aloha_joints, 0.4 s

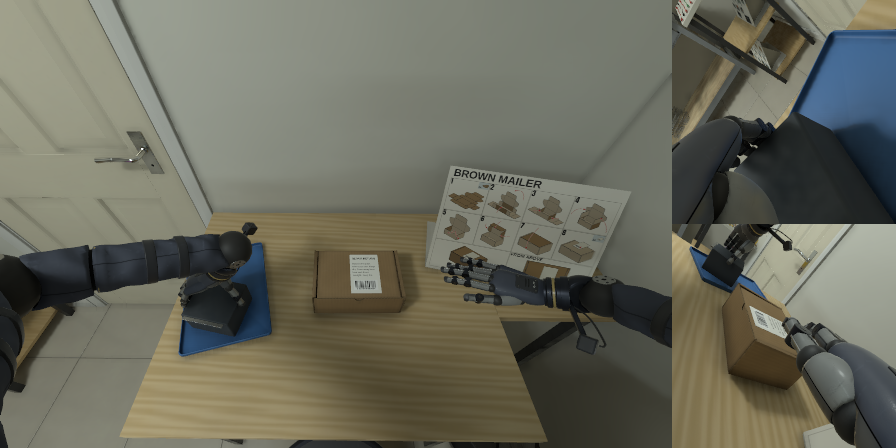R joints 37 77 -75 91 -19 41 68, 432 -323 113, 17 37 -92, 39 83 40, 30, tips 56 104 75, 27 143 97, 4 154 102, -17 141 102, -40 123 86. L joints 66 43 -99 95 53 -98 135, 462 297 70, -19 -2 -98, -20 -98 6, 96, tips 16 20 120, 21 -114 120, 4 -111 123, -13 -111 120, -28 -101 104. Torso joints 786. Base. Head 0 48. Camera 128 0 716, 67 0 -74, 0 -100 0
[1.149, 0.743, -1.735, 1.665, 0.917, -1.716, 2.361, 1.00, 0.016, 0.020, 0.120, 0.021, -0.114, 0.120, 0.004, -0.111, 0.123, -0.013, -0.111, 0.120, -0.028, -0.101, 0.104, 0.645, 1.341, -1.301, 1.591, -0.326, 0.709, 1.185, 0.31, 0.056, 0.104, 0.075, 0.027, 0.143, 0.097, 0.004, 0.154, 0.102, -0.017, 0.141, 0.102, -0.040, 0.123, 0.086, 0.786, 0.000, 0.000, 0.000, -0.002, 0.836]

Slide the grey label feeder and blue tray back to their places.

[1.181, 0.685, -1.754, 1.545, 0.936, -1.669, 2.273, 1.00, 0.017, -0.020, 0.126, 0.020, -0.078, 0.129, 0.004, -0.091, 0.126, -0.012, -0.102, 0.122, -0.028, -0.102, 0.104, 0.651, 1.334, -1.303, 1.583, -0.333, 0.712, 1.195, 0.31, 0.056, 0.104, 0.075, 0.027, 0.142, 0.097, 0.004, 0.153, 0.102, -0.017, 0.144, 0.098, -0.040, 0.123, 0.085, 0.786, 0.000, 0.000, 0.000, -0.004, 0.838]
